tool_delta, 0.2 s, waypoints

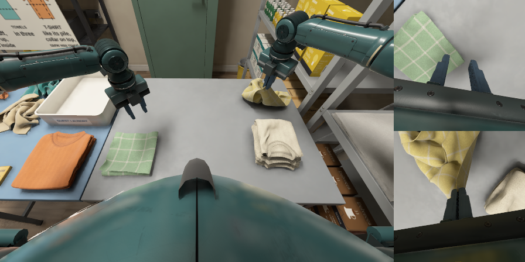R 267 376 507, 8 99 14, 64 6 -76, 2. L -204 402 390, 0 100 8, 77 -5 63, 36. Base. Head 0 53. Camera 1344, 0 79 61, 100 0 0

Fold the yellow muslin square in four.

R487484484502501483498 L500500500
